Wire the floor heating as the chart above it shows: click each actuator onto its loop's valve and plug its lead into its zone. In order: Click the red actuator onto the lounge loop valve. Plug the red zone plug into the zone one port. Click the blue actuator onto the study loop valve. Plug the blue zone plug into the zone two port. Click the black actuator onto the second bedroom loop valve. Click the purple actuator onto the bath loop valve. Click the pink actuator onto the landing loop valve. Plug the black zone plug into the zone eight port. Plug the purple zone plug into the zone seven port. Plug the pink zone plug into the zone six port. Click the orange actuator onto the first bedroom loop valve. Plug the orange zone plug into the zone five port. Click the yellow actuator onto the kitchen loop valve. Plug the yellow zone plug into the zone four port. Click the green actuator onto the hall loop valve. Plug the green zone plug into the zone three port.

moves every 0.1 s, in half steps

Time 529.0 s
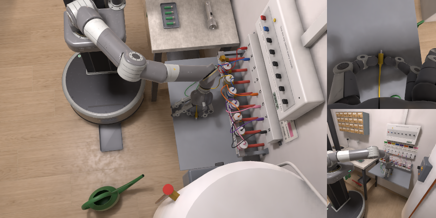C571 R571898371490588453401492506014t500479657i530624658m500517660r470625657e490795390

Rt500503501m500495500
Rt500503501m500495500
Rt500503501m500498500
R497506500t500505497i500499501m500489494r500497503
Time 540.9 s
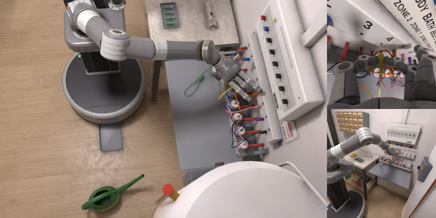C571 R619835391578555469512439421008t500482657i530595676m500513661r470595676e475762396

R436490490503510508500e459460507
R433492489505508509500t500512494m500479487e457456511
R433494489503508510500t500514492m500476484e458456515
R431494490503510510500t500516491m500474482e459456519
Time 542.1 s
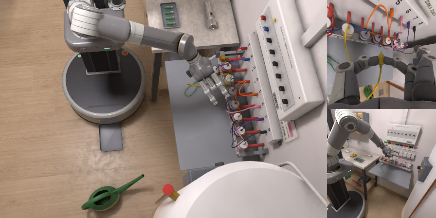C571 R584833386562568462508445417007t500483657i530594676m500513661r470594676e453740405

Rt500512494i500495502m500477486r500496502
Rt500509496i500495502m500482490r500495502
Rt500508496i500498501m500484491r500498501
Ri500502499m500483490r500501499
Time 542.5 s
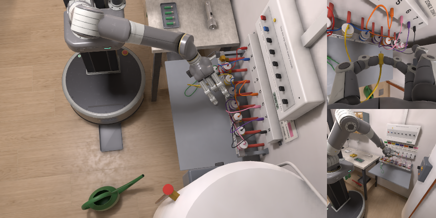C571 R584833386562568462508445417008t500482657i530591678m500513661r470590678e453740405

R503498500t500508496m500485491r500503499
R515494503499498496500t500506497i500503499m500487493e504510489
R533490510497494490500t500505498m500489494r500502499
R550486512494490487500m500490494
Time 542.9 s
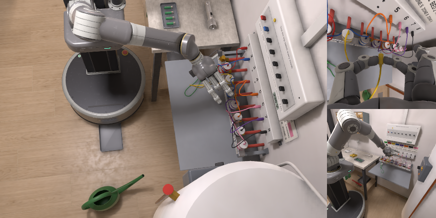C571 R589831387567564463508444418008t500482658i530594677m500513661r470593677e455742404

R561482516494488487500t500504498m500491495r500501500
R564484516494488487500r500501500e528532478
R562486514494488487500t500505498e530536476
R560488511497490490500m500490494e532532482
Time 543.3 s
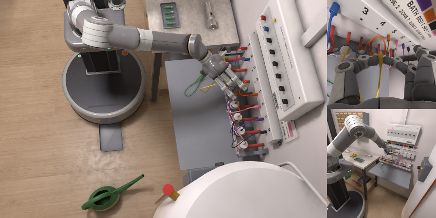C571 R602828390575557466510440421009t500481658i530594677m500513661r470594676e461749400

R557490511497494492500t500506497m500489493e537530489
R553496509m500488493
R549500507500498497500t500507497
R546502507
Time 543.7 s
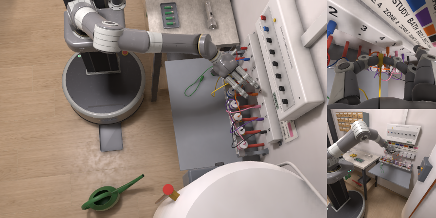C571 R616827392578554468510439422008t500481657i530594677m500513661r470594676e470754399

R543504507t500506497m500490494
R537512504t500505498m500491495
R528522501t500503499i500501499m500494497r500501500e528530493
R519526498499500498500i500503498r500503499e520530490
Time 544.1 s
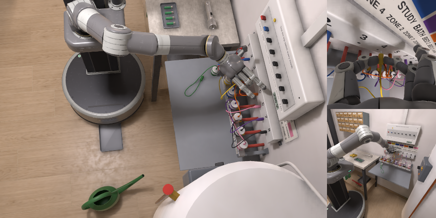C571 R624831393578554468511439422009t500481658i530594676m500514661r470595676e477760399

R510526497i500505497r500505498e514524492
R504524499i500506497r500505497e509518493
R502522499i500505498
R502514499
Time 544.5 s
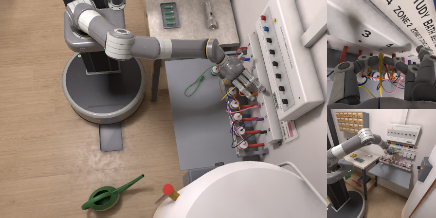C571 R625836392578554468510438422009t500481658i530601673m500514661r470600674e480764397

Ri500502499r500502499
hold
hold
hold
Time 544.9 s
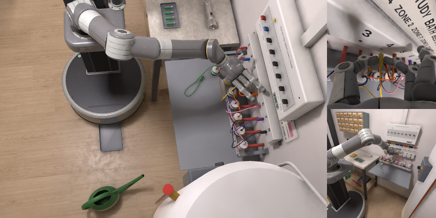C571 R625836392578554468510438422009t500481658i530602673m500514661r470602673e480764397

hold
R503500500500502503500t500504498i500502499m500492495r500502499
R507500499t500507497m500487493
R513500500500502503500t500510495i500499501m500483490r500499501
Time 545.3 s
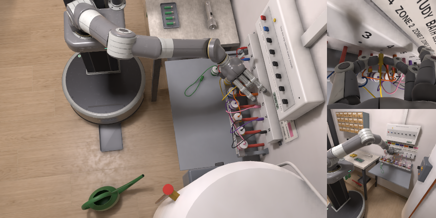C571 R626836392577555467510438422008t500482658i530603672m500513661r470603672e481764398

R512500499i500495503r500495502
R507500502i500494503r500494503
Rt500510495i500494503m500482489r500495502
Rt500512494m500479487r500497502
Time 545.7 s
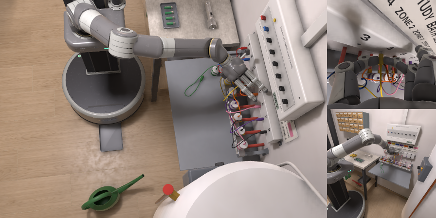C571 R627836392576555467510438422008t500482657i530597675m500513661r470597675e483765399

Rt500514493m500476485r500497501
Rt500515492i500498501m500473482
Rt500517490m500471479
Rt500519489m500468477
R503498500
R508498501
R514500502
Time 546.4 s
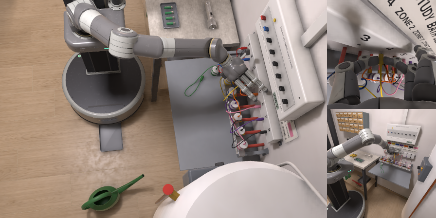C571 R627836392576555467510438422007t500483657i530595676m500513660r470595676e483765399

R518500504
R521500504
hold
R518500504
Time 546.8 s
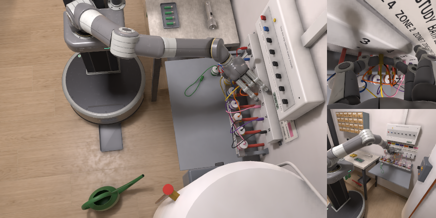C571 R629836393576555467510438422007t500483657i530595676m500513660r470595676e485766400

hold
hold
hold
R506498501
R502500499
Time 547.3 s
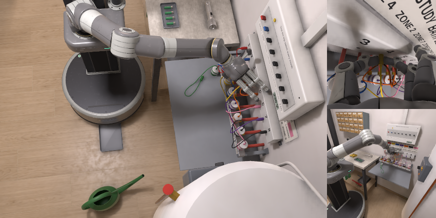C571 R629836393577555467510438422007t500483657i530595676m500513660r470595676e485766400

R497500500
R493500498
Rt500518489i500499500m500470478r500499501
R494500499t500515492i500498501m500474483r500498501
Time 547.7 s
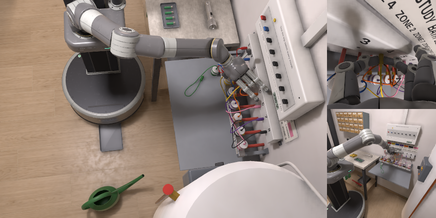C571 R629836393577555467510438422007t500483657i530594677m500513661r470594676e484765400

Rt500517490i500499500m500471480r500499501
R493500498t500518489m500469477
Rt500519488i500501500m500468476
R494500499
Ri500501500r500501499
R497500500t500513492i500508496m500477484r500509496
R500500500t500501498i500520488m500495494r500519490
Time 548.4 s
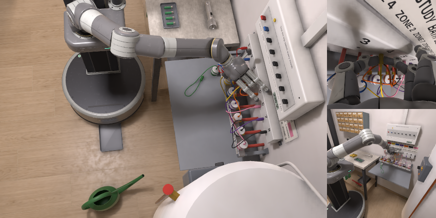C571 R629836392576555467510438422007t500483657i530599675m500513661r470599674e484765400

Rt500492502i500520488m500509499r500519489
Rt500491502i500516489m500511500r500516489
Rt500491502i500514489m500511500r500513490
R498498501t500496500m500506500r500511491
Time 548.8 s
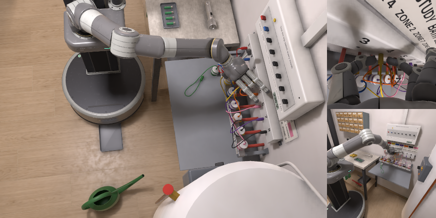C571 R629836392576555466510438422026t500474659i530621660m500524660r470620661e484765400

R488492504m500501500e489494496
R476484509e478484495
R464474513r500501499
R457470516t500501500
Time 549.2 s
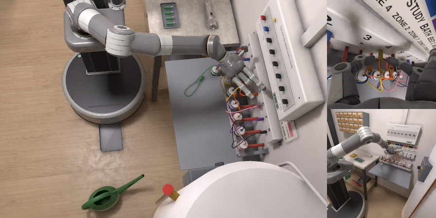C571 R624833394577555466510438422027t500474658i530624657m500524660r470625657e480761400

R448468518500500503500
R442466517500502503500
R441466519500502503500e454452516
R445470518501502504500e455456517
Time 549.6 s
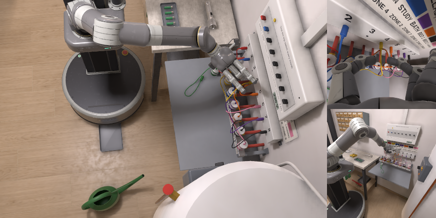C571 R610825399575556466510438422026t500474658i530625657m500524660r470625657e470750403

R456474515501502504500e465462520
R467482510500502503500e475472517
R484492505e487486510
Re497496502
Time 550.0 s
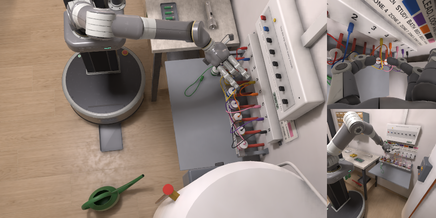C571 R605822401574557465510438422026t500474658i530625657m500524660r470625657e464744406

hold
R500498500
hold
hold
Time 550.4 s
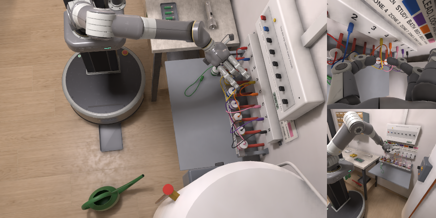C571 R605822401574557465510438422026t500474658i530625657m500524660r470625657e464744406

R481506505506502501500t500495500m500504500
R459512512510502500500t500488502m500513503
R436516520514502499500t500487504m500513504e452482497
R423524525519504498500m500509503e442484495
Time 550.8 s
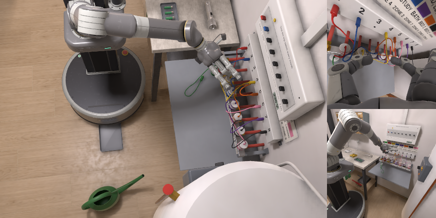C571 R594825404574560468508445417048t500464660i530625657m500535663r470625657e458741406

R420534528523506497500e442488495
R422540534524506499500e447494488
R429544536524506499500e454506478
R437550540525506496500
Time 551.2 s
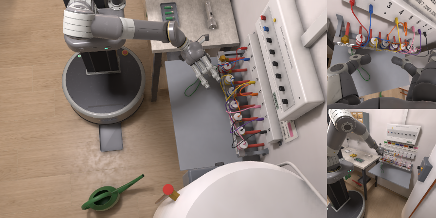C571 R577834412574563476503461408053t500461662i530625657m500537664r470625657e446740403

R447558542525506496500
R455564543523506497500
R471568544523506497500e508562443
R485570542522506498500e524576440
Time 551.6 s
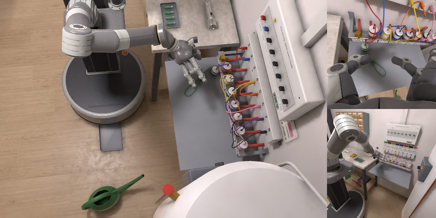C571 R569848422575564483497478402053t500461662i530625657m500537664r470625657e444751392

R501572537519506498500
R514570534516506498500
R527564527513504497500
R533560520510504497500e550576473
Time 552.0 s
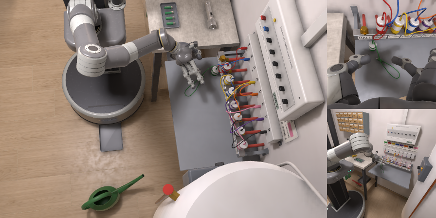C571 R573863429576564488492490401053t500461662i530625657m500537664r470625657e454768382

R538556516509502498500e549570482
R541550513507502499500e551564490
R544544511e546554494
R545542508503502500500
